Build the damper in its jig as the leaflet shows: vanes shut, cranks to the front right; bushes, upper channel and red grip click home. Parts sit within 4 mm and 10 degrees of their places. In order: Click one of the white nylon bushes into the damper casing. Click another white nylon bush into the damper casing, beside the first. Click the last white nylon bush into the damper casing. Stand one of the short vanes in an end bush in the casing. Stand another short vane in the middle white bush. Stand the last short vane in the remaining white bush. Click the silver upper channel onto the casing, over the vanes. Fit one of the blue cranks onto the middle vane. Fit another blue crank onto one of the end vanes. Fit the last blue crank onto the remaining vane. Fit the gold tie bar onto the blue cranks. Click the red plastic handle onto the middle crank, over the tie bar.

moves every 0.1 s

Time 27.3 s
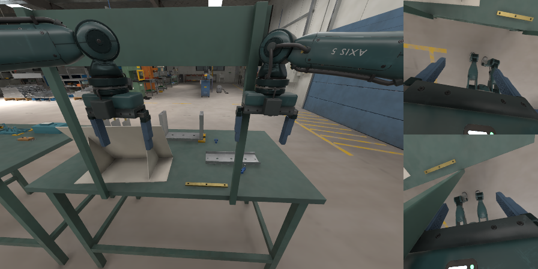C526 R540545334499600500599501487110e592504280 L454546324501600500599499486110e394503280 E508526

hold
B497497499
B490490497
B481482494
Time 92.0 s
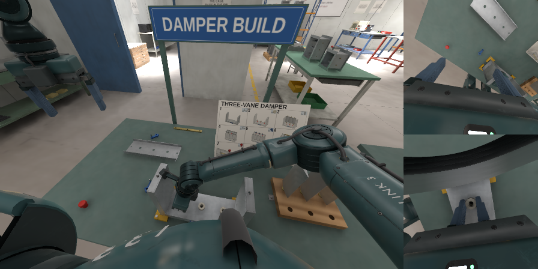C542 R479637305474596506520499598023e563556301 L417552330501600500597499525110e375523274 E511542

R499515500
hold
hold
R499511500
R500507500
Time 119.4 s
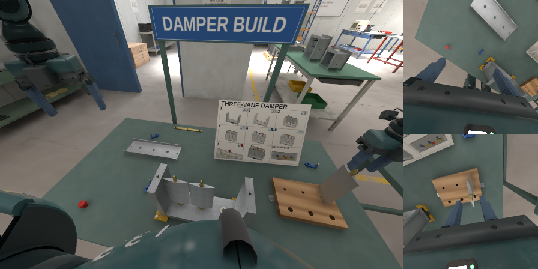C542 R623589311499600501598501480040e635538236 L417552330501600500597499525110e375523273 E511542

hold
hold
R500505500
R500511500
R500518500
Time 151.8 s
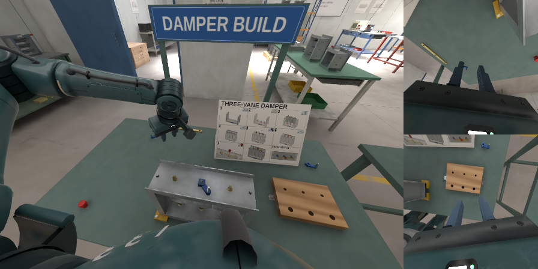C542 R619566286495595530599500516035e632543201 L468590345478592533419502441032e410521312 E511542

L470526541
L471526540
L471526540
L471526540
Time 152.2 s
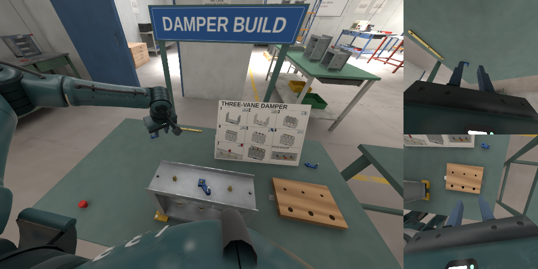C542 R619566286495595530599500516035e632543201 L456601362477591534419502441032e405528310 E511542

L471526539500500500500
L470526539
L470525539
L469525540500501500500e506514505
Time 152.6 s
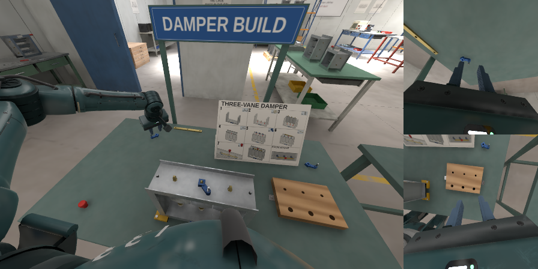C542 R619566286495595530599500516035e632543201 L443611379477591533419501441032e405534311 E511542

L470524540e510515507
L470524539e512518508
L471525538e516519508
L474525534
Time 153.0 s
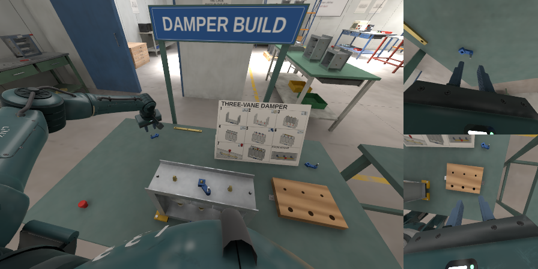C542 R619566287495595530599500516035e632543201 L430622395477591533419501441032e410542315 E511542

L479525528
L488522518
L496517508
L501509502
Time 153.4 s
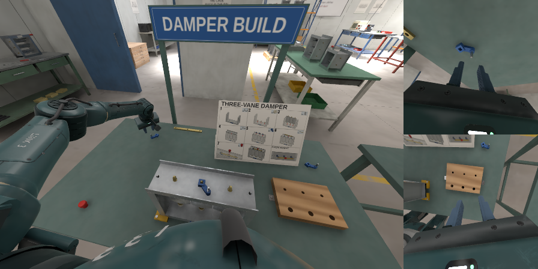C542 R619567286495595530599500516035e632543201 L425630402477591534419501441032e416550317 E511542

hold
hold
hold
L500506501
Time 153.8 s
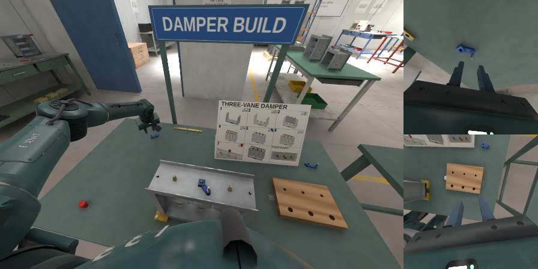C542 R619567286495595530599500516035e632543201 L425630402477591534419502441032e417550317 E511542

L500512500
L501518500
L501519500500499500500
L500518500
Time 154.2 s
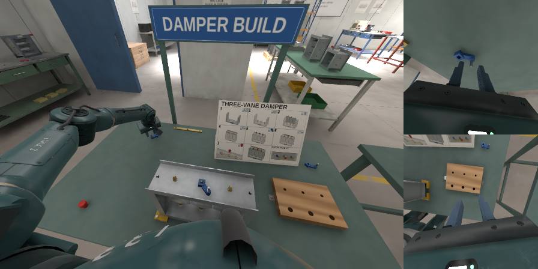C542 R619567286495595530599500516035e632543201 L426637402477591534420502441032e420555317 E511542

L500514500
L500508500
hold
hold
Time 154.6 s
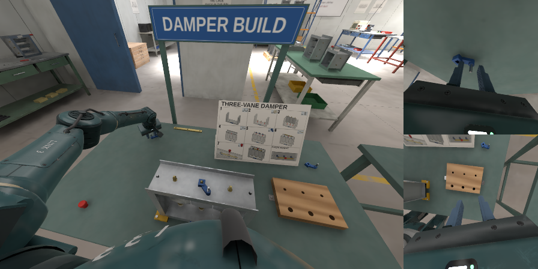C542 R619567287495595530599500516035e632543201 L425640402477591534420502441032e422557318 E511542

L500500499500500500468
hold
hold
hold
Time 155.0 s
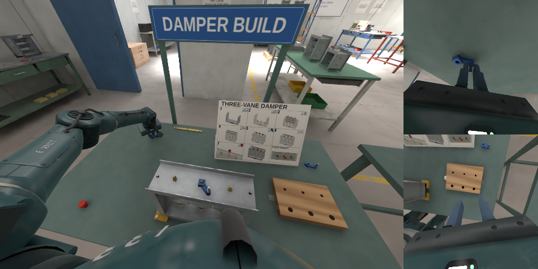C542 R619567286495595530599500516035e632543201 L425640402477591534420502441008e421557317 E511542

hold
hold
hold
hold
L501494500
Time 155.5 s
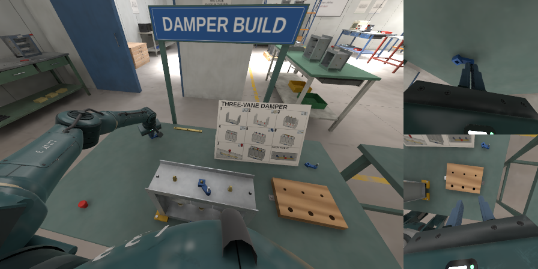C542 R619567286495595530599500516035e632543201 L425640402477591534420502441005e421557317 E511542

L502487497500498500500
L508477488500493500500
L515471478500488500500e484469498
L521468469500485500500
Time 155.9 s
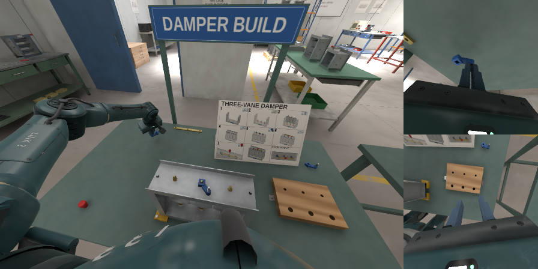C542 R619566286495595530599500516035e632543201 L430630395473591531427502432005e416549317 E511542

L524468463500482500500
L525467461500481500500
L526468461499481500500
L526468460499481500500
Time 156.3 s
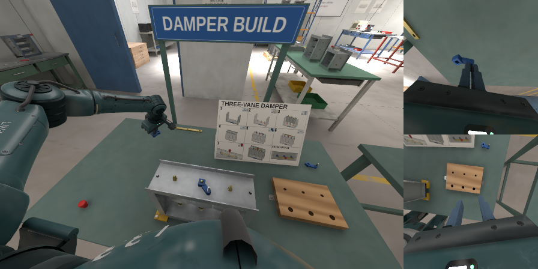C542 R619566287495595530599500516035e632543201 L440616379466591523448502415005e412538315 E511542

L526468460500481500500
L525468460500482500500e502480499
L525468459499482500500
L525468458499481500500
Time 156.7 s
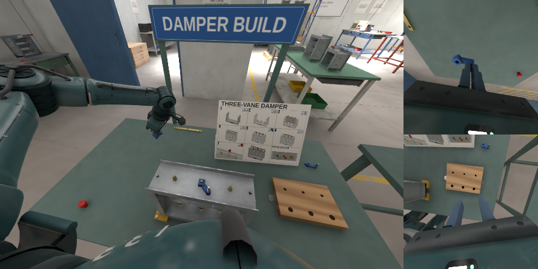C542 R619566287495595530599500516035e632543201 L450603362461591513471502404005e412531315 E511542

L525467458499481500500
L525467459499481500500
L525467458499481500500
L525469457499482500500e510483500
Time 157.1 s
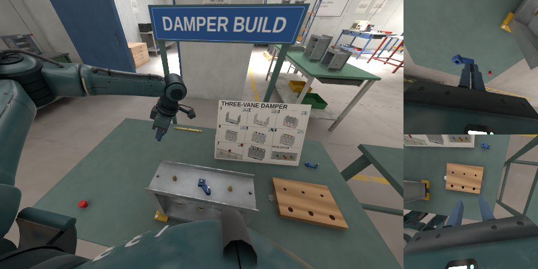C542 R619566286495595530599500516035e632543201 L460589344459591502498501400005e414525315 E511542

L526470456500482500500e513480500
L526473455500481500500e515474498
L527476453499481500500e516475498
L527481451499481499500e515481498
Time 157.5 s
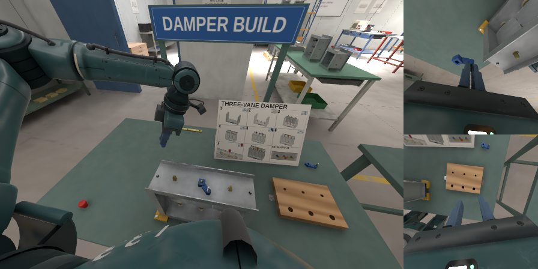C542 R619566287495595530599500516035e632543201 L470579325460591491525501403005e420515314 E511542

L528486450499482499500e515487500
L528493448499482499500e517490501
L527499448499482500500e519491502
L524504454499483500500
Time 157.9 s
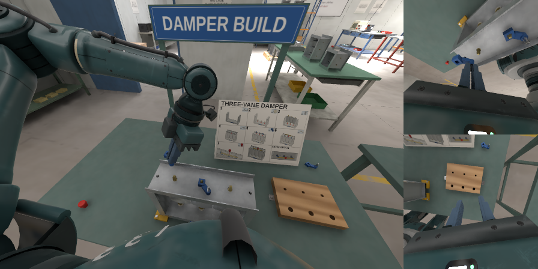C542 R619566286495595530599500516035e632543201 L481576304463591481548501412005e427510314 E511542

L520508463499486499500
L513512477499491499500
L506513489499496499500
L502508497
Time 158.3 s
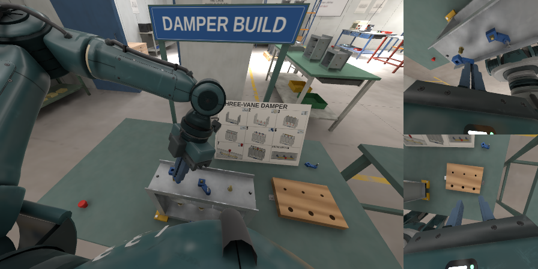C542 R619566286495595530599500516035e632543201 L485581296466591476558500418005e431511316 E511542

L501503499
hold
L500500500
L500501500
L500505500
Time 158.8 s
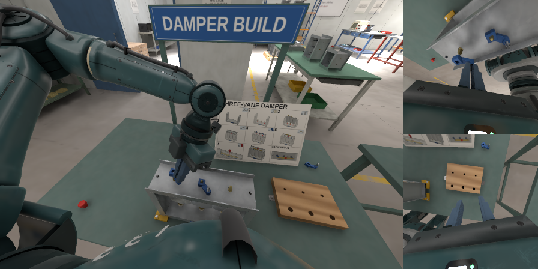C542 R619566286495595530599500516035e632543201 L485582296467591476558500418005e432511316 E511542

L500509500
L500513500
L500514500
L500514500
